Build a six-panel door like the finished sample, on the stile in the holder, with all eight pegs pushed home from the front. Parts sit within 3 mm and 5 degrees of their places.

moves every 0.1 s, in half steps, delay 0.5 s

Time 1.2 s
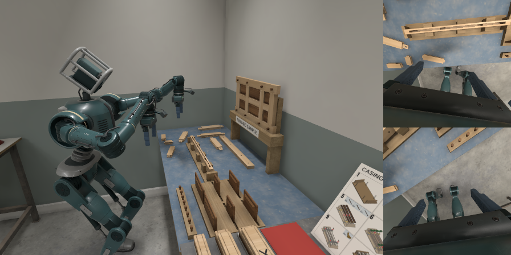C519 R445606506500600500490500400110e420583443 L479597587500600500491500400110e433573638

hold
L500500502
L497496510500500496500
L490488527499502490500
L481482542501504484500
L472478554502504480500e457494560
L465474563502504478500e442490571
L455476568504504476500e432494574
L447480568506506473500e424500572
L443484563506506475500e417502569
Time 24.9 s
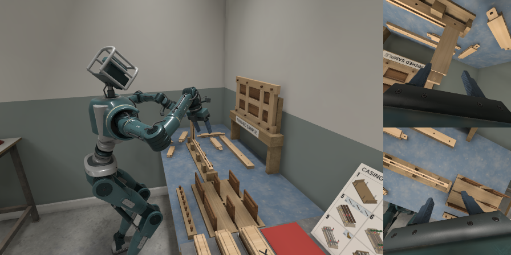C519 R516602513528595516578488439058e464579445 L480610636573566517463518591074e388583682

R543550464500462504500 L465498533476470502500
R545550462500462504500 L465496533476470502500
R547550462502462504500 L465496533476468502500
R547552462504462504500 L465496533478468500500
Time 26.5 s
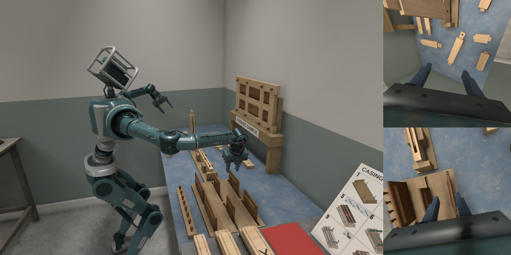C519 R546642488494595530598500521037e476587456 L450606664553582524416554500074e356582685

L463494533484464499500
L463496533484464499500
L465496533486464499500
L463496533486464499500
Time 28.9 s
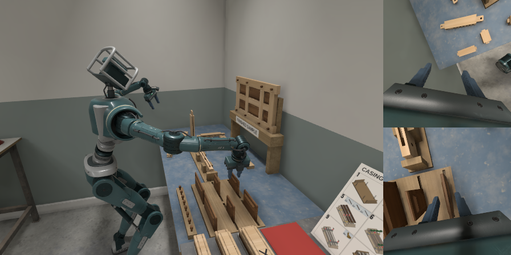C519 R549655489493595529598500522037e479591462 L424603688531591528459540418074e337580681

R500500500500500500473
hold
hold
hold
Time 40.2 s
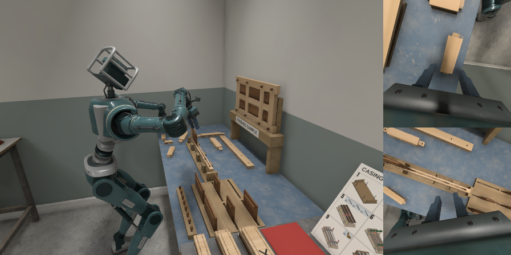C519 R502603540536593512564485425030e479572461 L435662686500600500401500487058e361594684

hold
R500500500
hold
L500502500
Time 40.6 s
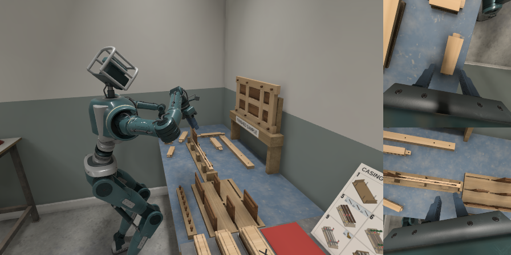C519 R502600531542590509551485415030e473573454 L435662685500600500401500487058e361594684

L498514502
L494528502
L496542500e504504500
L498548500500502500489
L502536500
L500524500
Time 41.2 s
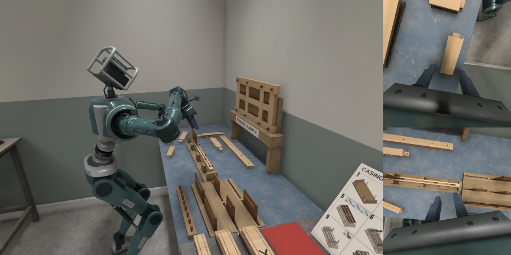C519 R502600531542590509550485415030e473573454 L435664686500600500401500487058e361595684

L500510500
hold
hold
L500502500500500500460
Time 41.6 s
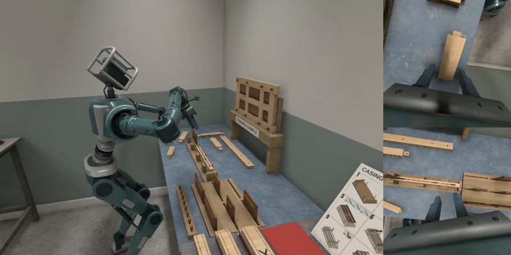C519 R502600531542591509551485415030e473573454 L434672686500600500401500487051e362596684

L500502500500500500460
L500502500500500500460
hold
L500498500
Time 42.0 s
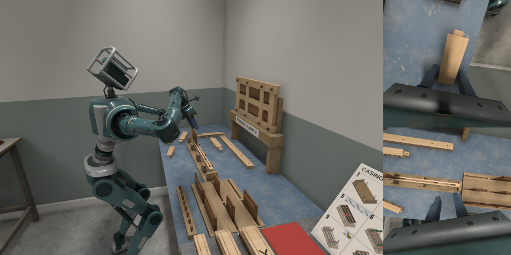C519 R502600531542591509551485415030e473573454 L434673686500600500401500488047e362597684

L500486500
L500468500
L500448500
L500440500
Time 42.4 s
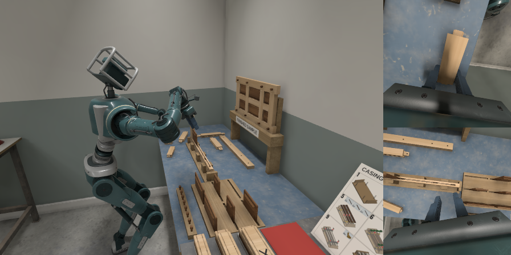C519 R502600531542590509551485415030e473573454 L434673686500600500401500487035e362597684

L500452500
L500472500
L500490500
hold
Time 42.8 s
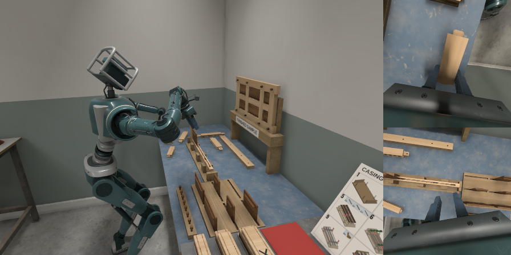C519 R502600531542591509551485415030e473573454 L434667686500600500401500487035e361595684

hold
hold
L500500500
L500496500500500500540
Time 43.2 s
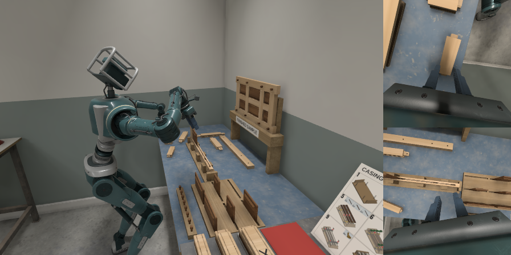C519 R502600531542591509551485415030e473573454 L434660686500600500401500487025e360593685

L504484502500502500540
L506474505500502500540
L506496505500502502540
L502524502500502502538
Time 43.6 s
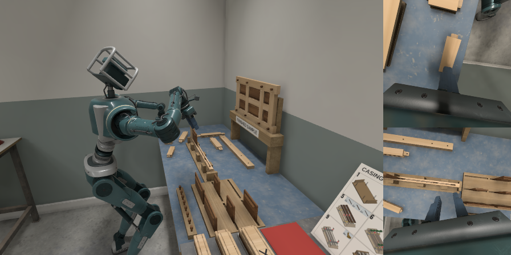C519 R502600531542591509551485415030e473573454 L434660686500600500401500487000e360593685

L500532500
L500518500
L500508500
hold
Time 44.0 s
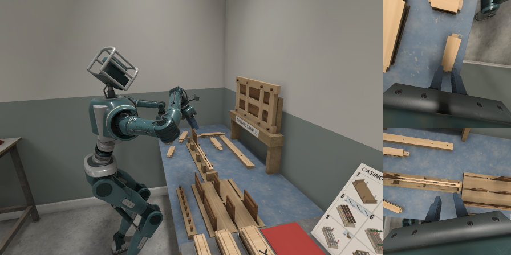C519 R502600531542590509551485415030e473573454 L436658687500600500401500488029e361593685

hold
hold
hold
L498514500500500498500
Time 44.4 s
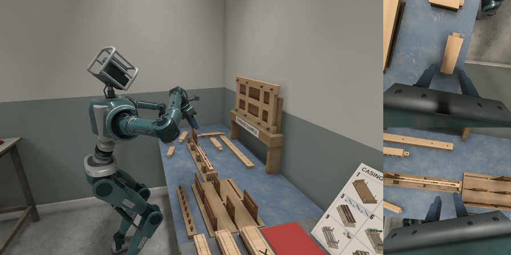C519 R502600531542591509551485415030e473573454 L435662687499600500401499489058e362594685

L496530502
L496546502
L498550500502502500489
L500540500
L500524500
L502510500
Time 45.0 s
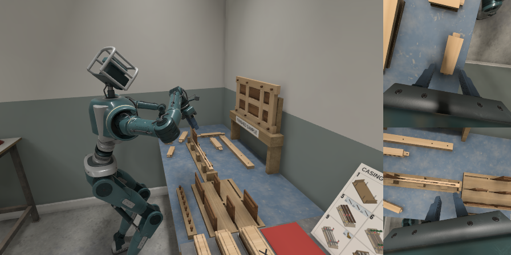C519 R502600531542591509551485415030e473573454 L435664687500600500401500489058e361595684

L500504500
hold
L500504500500500500460
L500504500500500500460
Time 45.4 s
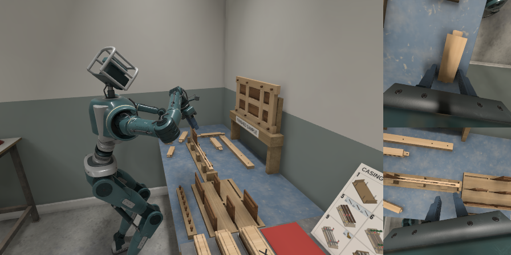C519 R502600531542591509551485415030e473573454 L435673687500600501400500490047e362598684

L500504500500500500460
L500504500500498500464
L500500500
L500488500
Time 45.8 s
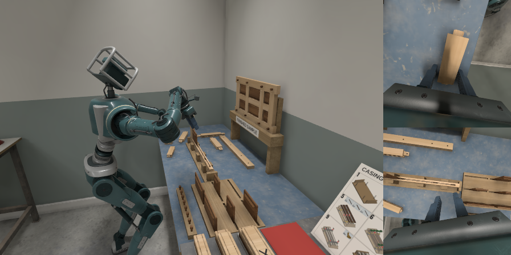C519 R502600531542590509551485415030e473573454 L435673687500600501400500490044e363598684

L500470500
L500448500
L500440498
L500452500e490480503
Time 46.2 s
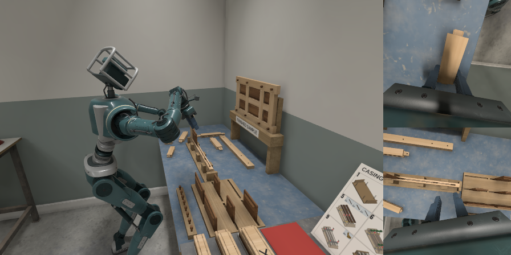C519 R502600531542591509551485415030e473573454 L435673687500600501401500489035e363598684

L500472500e496484502
L500488500
hold
hold
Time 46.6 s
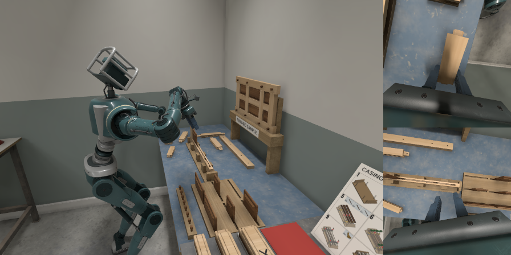C519 R502600531542591509551485415030e473573454 L435664687500600501401500489035e361595684

hold
L505492494498504496500
L511484483495508492500
L523472468493510491500
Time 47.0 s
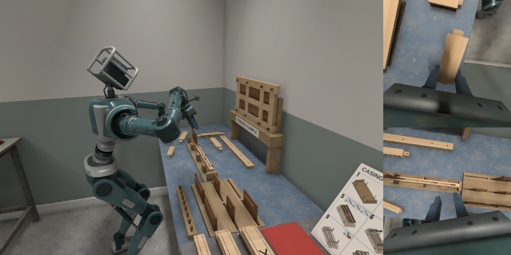C519 R502600531542591509551485415030e473573454 L435661687500600501401500489035e361593685

R500500504500500502514 L536464451493512487500
R499498518504496506500 L551454434491516483500
R495496535509492513500 L558448423488520481500
R493494559516488519500e520490526 L562442419490522479500
R492492577518486523500e527486536 L560442419490520479500
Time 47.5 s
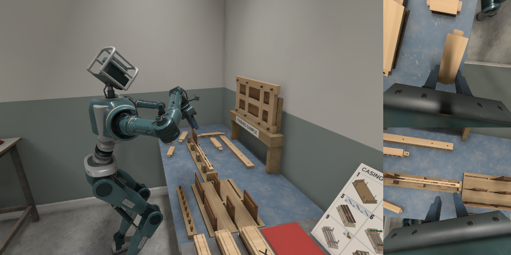C519 R502600531542591509551485415030e473573454 L438656682506600498400505495035e360592685

R491490587520484524500 L560444419490520479500
R489490589520484526500 L562442419490520477500
R489490587522484526500 L562442419492520475500e540492497
R491488585522484524500 L560442419492518475500
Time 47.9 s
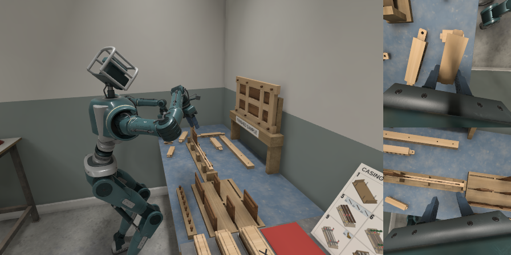C519 R502599538533593517556495417044e476572458 L449647668517598490402518506035e365592685

R491488583522484524500 L560442419494518474500
R491488583522484524500 L560440419494518474500
R491486583522484524500 L560440419496518474500
R489486583522484524500e520506553 L560440421496518474500
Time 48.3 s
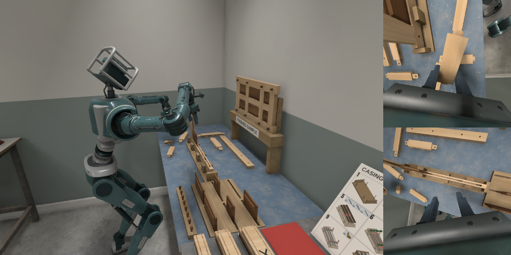C519 R499597556513594533563518425044e483570468 L462635651531593481408534518035e373592684

R489486585522484524500 L560442421496518474500
R491484585522484524500 L560442423496516474500e557492479
R489486585524486524500 L552448430498514476500e551488480
R487490581522486522500 L543458440498510480500
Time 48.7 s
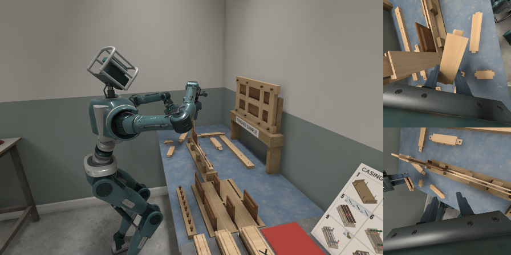C519 R497594574491588547566540437044e488572479 L474622634544585472419551528035e384591682

R481504564517490517500 L529470460499508484500
R477514544511494511500 L518480476499506488500
R480518524506498505500 L507490489
R487512511 L502498496
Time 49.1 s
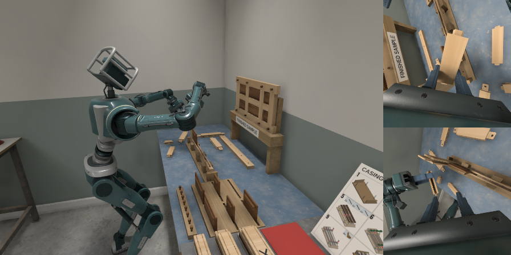C519 R495591592471576558563561452044e492575492 L487610618555576465433565536035e396589678

R494506502
hold
R500502500
hold
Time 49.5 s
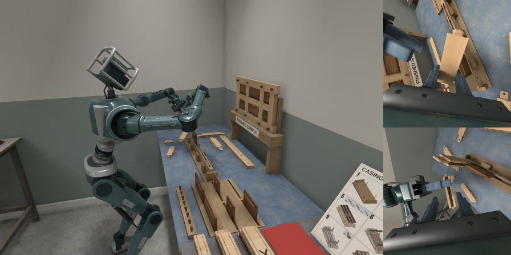C519 R491593602460568562560570461044e494579499 L491606612559571462441571538035e401589676

hold
hold
R504510500
R504520502
R495530508
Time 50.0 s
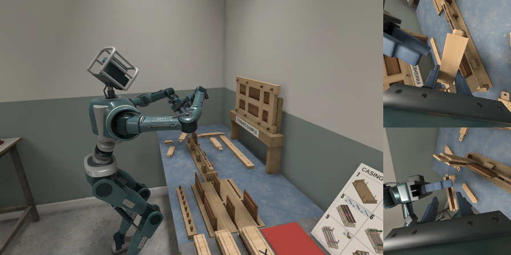C519 R490594602461567563560571462044e494580499 L491606612559571462441571538035e401589676

R479532516
R470534521
R471534518500500500489
R479526514
R487516509
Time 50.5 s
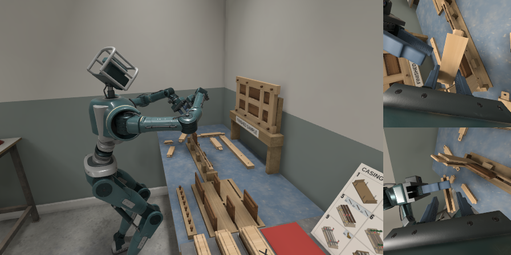C519 R490598603461567563560571462044e494582499 L491606612559571462441571538035e401589676

hold
R498502500
hold
R500500500500500500467
